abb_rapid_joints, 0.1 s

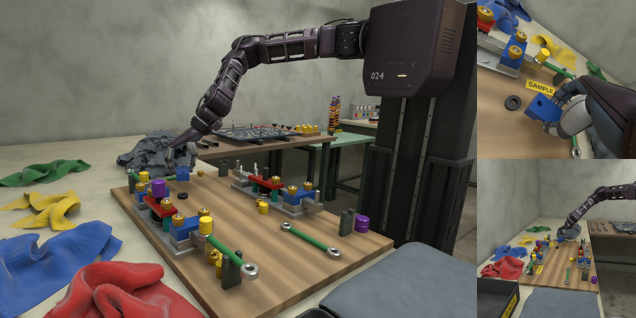R joints 86 57 -122 94 36 -48 97, 532 -328 83, 0 0 -100, 90 -44 0, 29, tips 13 18 104, 20 59 105, 6 59 105, -8 33 50, -18 33 45. Torso joints 736. Base. Camera 873 404 319, -57 -78 -25, -81 58 3
MoveAbsJ [85.5,56.6,-122.4,93.8,36.3,-48.2,96.9], vmax, fine, tool0;
g_MoveTo 28.6;
Set_thumb [12.5,17.8,104.3];
Set_index [20.4,58.8,105.3];
Set_middle [5.9,59.3,105.0];
Set_ring [-8.1,33.1,49.9];
Set_little [-17.5,33.0,44.6];
Set_torso [736.1];
Set_base [0.0,0.0,0.0];

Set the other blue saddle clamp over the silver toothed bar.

MoveAbsJ [89.0,65.5,-124.8,102.6,35.1,-34.8,75.7], vmax, fine, tool0;
g_MoveTo 14.1;
Set_thumb [14.6,40.4,97.4];
Set_index [18.8,47.1,102.3];
Set_middle [5.2,48.4,101.1];
Set_ring [-8.1,34.1,47.9];
Set_little [-17.5,34.0,43.7];
